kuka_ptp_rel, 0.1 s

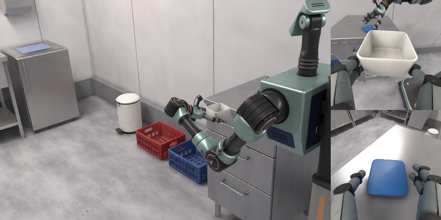R joints -7 69 106 -92 40 -123, 560 -392 35, 68 40 -62, 57 -81 9, 103, tips 0 -56 149, 12 67 147, -12 61 149. L joints 30 -5 89 -113 111 -157, 511 -2 80, -17 -89 -43, -98 19 0, 84, tips 0 52 145, 12 -49 146, -12 -49 146. Torso joints 666. Camera -590 1101 809, 74 -55 -40, -62 -79 -6

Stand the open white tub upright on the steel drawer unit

R: PTP_REL {A1 0.06, A2 2.72, A3 1.48, A4 2.59, A5 -0.04, A6 0.19}
R: GRIP(109.8)
R: SET_thumb({thumb_x 0.0, thumb_y -4.2, thumb_z -1.0})
R: SET_middle({middle_x 0.0, middle_y 3.0, middle_z -0.8})
L: PTP_REL {A1 0.03, A2 0.00, A3 -0.06, A4 -0.01, A5 -0.01, A6 -0.02}
L: GRIP(69.2)
